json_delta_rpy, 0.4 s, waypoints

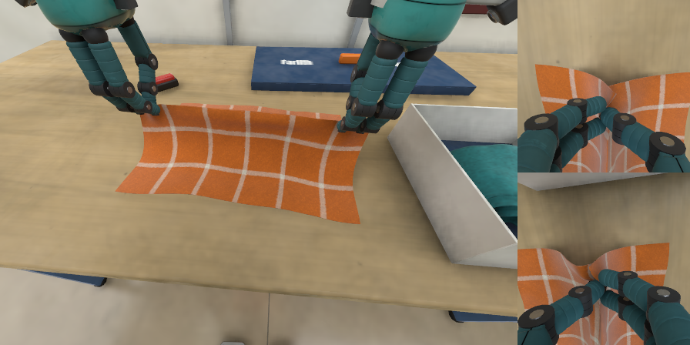R 391 -99 88, 0 0 -100, -100 7 0, 0, tips 0 -8 146, 12 3 147, -12 4 147. L 411 184 87, 0 0 -100, 100 -8 1, 0, tips 0 6 146, 12 -6 147, -12 -5 147. Base. Head 5 52. Camera 183 6 231, 62 5 -78, 8 -100 0

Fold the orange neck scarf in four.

{"right": {"position": {"x": -51.0, "y": 0.4, "z": 67.7}, "rotation": {"roll": -0.1, "pitch": 0.2, "yaw": -0.1}, "thumb": {"thumb_x": 0.0, "thumb_y": 12.8, "thumb_z": -5.9}, "index": {"index_x": 0.0, "index_y": -8.1, "index_z": -3.6}, "middle": {"middle_x": 0.0, "middle_y": -10.6, "middle_z": -4.6}}, "left": {"position": {"x": -48.9, "y": 5.9, "z": 68.4}, "rotation": {"roll": 0.2, "pitch": 0.2, "yaw": 0.1}, "thumb": {"thumb_x": 0.0, "thumb_y": -12.6, "thumb_z": -5.8}, "index": {"index_x": 0.0, "index_y": 9.1, "index_z": -3.7}, "middle": {"middle_x": 0.0, "middle_y": 10.1, "middle_z": -4.2}}}
